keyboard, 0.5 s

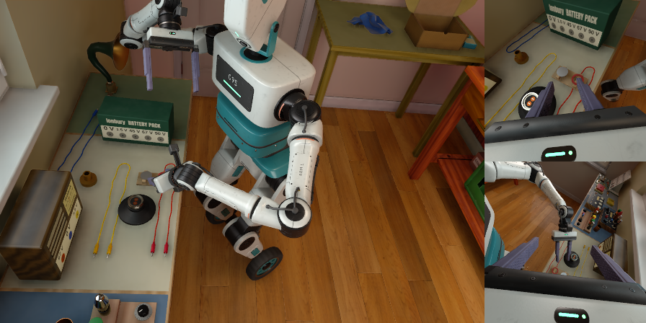R -129 691 915, 14 63 -76, -92 -20 -33, 128. L -171 987 816, -44 70 56, 77 -2 63, 55. Base. Camera 1081, 8 73 68, 99 -11 0

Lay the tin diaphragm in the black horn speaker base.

L> a42 f27 w33 k1 e7
